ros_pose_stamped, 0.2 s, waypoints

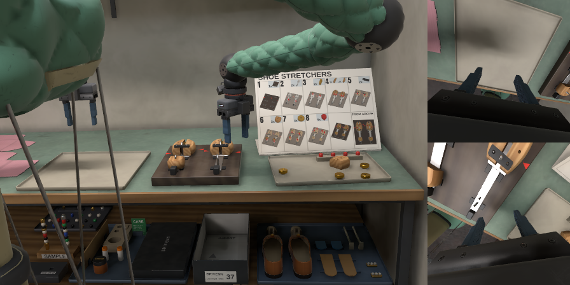R 736 -161 122, 0 0 -100, 90 -43 0, 64. L 626 326 173, 0 0 -100, 30 -95 0, 70. Base. Camera -509 -623 507, 88 38 -29, 38 -92 -5
right_pose: {position: {x: 0.7356, y: -0.1610, z: 0.1224}, orientation: {x: -0.846, y: -0.533, z: -0.002, w: 0.001}}
right_gripper: {position: 0.0637}
left_pose: {position: {x: 0.6261, y: 0.3259, z: 0.1727}, orientation: {x: 0.988, y: 0.151, z: -0.001, w: 0.001}}
left_gripper: {position: 0.0700}
base: {forward: 0.0000, left: 0.0000, turn_left: 0.000}

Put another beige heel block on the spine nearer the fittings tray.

right_pose: {position: {x: 0.7586, y: -0.2111, z: 0.1218}, orientation: {x: -0.778, y: -0.628, z: -0.001, w: 0.002}}
left_pose: {position: {x: 0.6262, y: 0.3257, z: 0.1727}, orientation: {x: 0.988, y: 0.151, z: -0.001, w: 0.000}}
base: {forward: -0.0001, left: -0.0001, turn_left: 0.000}
